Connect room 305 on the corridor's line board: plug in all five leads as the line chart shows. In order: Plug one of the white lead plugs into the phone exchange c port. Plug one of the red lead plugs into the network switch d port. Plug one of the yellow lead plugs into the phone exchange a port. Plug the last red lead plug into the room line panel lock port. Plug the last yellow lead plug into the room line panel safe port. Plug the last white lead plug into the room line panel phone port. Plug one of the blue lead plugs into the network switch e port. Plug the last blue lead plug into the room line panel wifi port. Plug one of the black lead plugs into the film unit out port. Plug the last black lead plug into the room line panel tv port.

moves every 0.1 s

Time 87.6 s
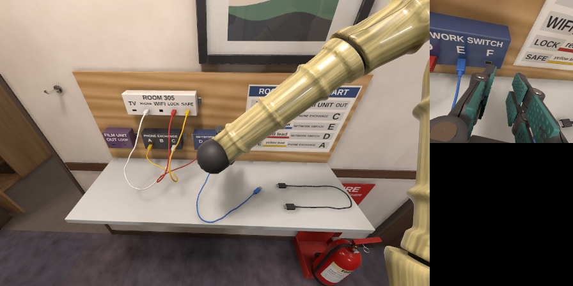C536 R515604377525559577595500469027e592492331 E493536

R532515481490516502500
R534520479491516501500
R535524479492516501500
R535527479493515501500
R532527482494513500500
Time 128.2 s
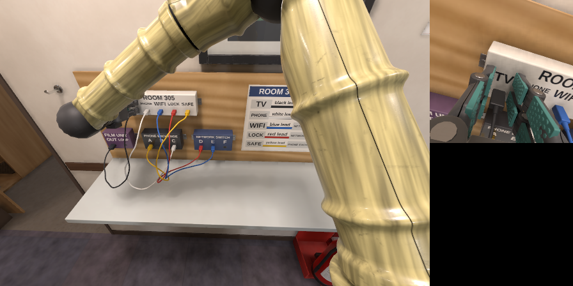C536 R423567397503528596600500497028e524488330 E493536

hold
R500500498
R500500496500500500472
hold
hold
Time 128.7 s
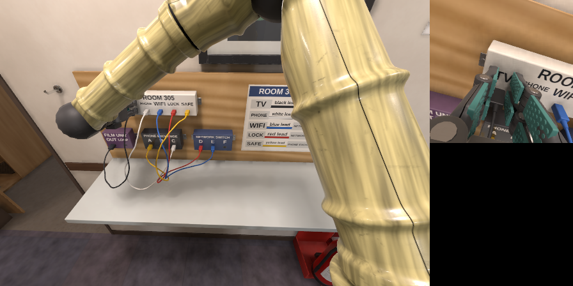C536 R423567396502528596600500497020e524488329 E493536

R500500498
hold
R500499502498501500500
R500498506497501500500
R501498508497500500500
R501499509498500501500
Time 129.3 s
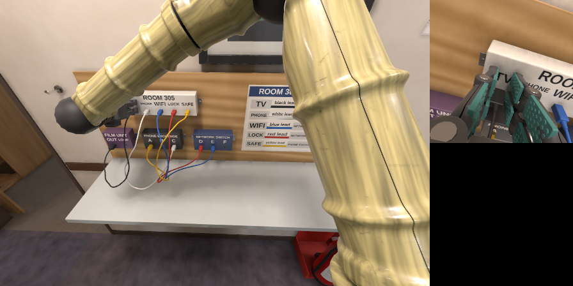C536 R423567397503532595600500497020e525489331 E493536

R501499509
R502499508
R502499504498500500500
R501499499497500500500
R501499498
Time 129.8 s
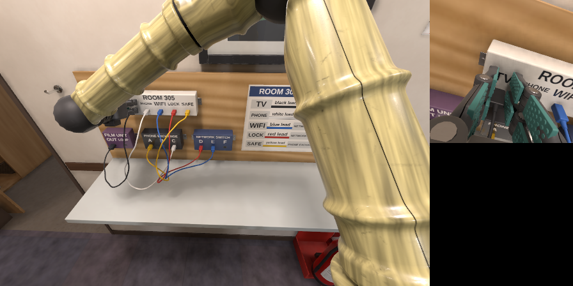C536 R423567397503534594600500497020e526489330 E493536

hold
R501499498499500500500
hold
R501499498499500500514
hold
hold
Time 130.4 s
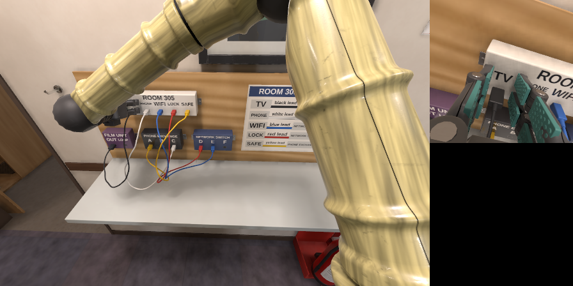C536 R423566396503535594600500497034e526488330 E493536

hold
R499499499
R500490490
R502481479500500500540
R506480465499500500540
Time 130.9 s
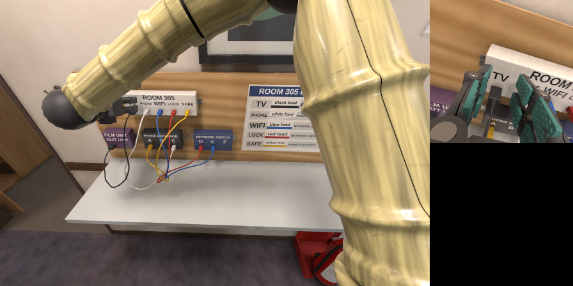C536 R424561390503535594600500497048e528486328 E493536

R509486455498500500540
R511492450498500500530
R512495449498501500500
R512497448498501500500
R512497450498501500500e504485480
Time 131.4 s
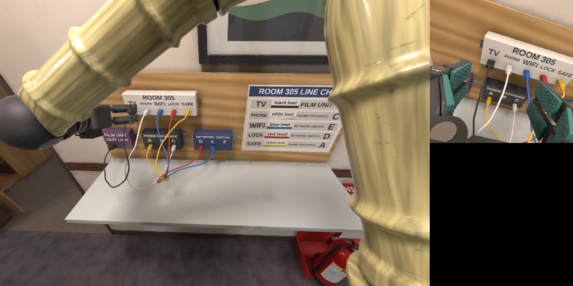C536 R430557363503538592600500497090e533477318 E493536

R511498455498501500500e503487481
R509498462498501500500
R507499473
R504499482
R502500491499500500500
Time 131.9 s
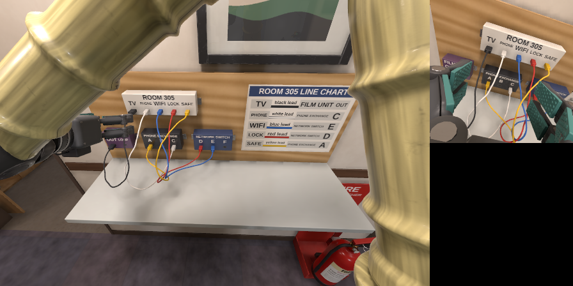C536 R434556347503540592600500496090e534472311 E493536

hold
hold
hold
hold
hold
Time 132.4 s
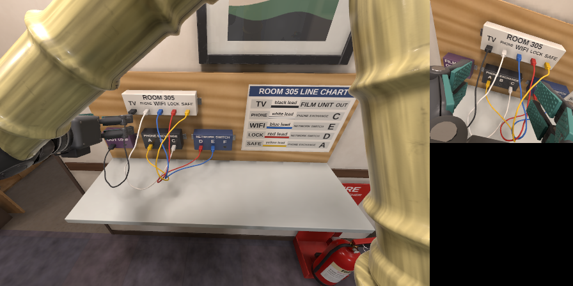C536 R434556347503540591600500497090e535472311 E493536

hold
hold
hold
hold
hold
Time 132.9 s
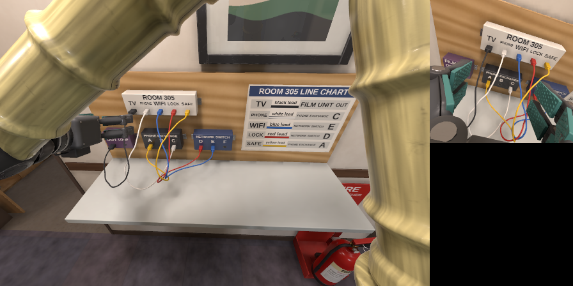C536 R434556347503540591600500497090e535472311 E493536

done
